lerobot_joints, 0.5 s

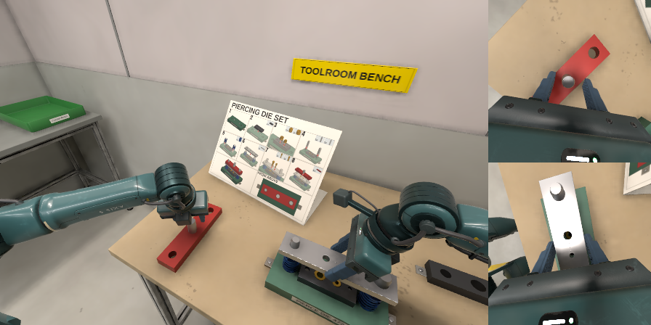R joints 67 50 -75 121 -101 73 -6, 399 -109 968, 10 36 -93, 96 -27 0, 54. L joints 56 53 -68 114 -131 87 76, 475 250 922, 35 12 -93, 33 -95 0, 52. Torso joints 442. Base. Camera 116 19 1387, 80 18 -57, 22 -98 0
{"right_j1.pos": 67.2, "right_j2.pos": 50.2, "right_j3.pos": -74.7, "right_j4.pos": 121.2, "right_j5.pos": -101.4, "right_j6.pos": 73.4, "right_j7.pos": -6.5, "right_grip.pos": 49, "left_j1.pos": 56.2, "left_j2.pos": 53.0, "left_j3.pos": -68.2, "left_j4.pos": 113.9, "left_j5.pos": -131.1, "left_j6.pos": 86.8, "left_j7.pos": 75.8, "left_grip.pos": 47, "t1.pos": 441.6, "forward.pos": 0.0, "left.pos": 0.0, "turn_left.pos": 0.0}

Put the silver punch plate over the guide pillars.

{"right_j1.pos": 66.0, "right_j2.pos": 50.4, "right_j3.pos": -75.1, "right_j4.pos": 121.1, "right_j5.pos": -102.7, "right_j6.pos": 72.3, "right_j7.pos": -6.8, "right_grip.pos": 40, "left_j1.pos": 56.2, "left_j2.pos": 53.2, "left_j3.pos": -68.2, "left_j4.pos": 114.0, "left_j5.pos": -131.1, "left_j6.pos": 86.8, "left_j7.pos": 75.9, "left_grip.pos": 47, "t1.pos": 442.0, "forward.pos": 0.0, "left.pos": 0.0, "turn_left.pos": 0.0}
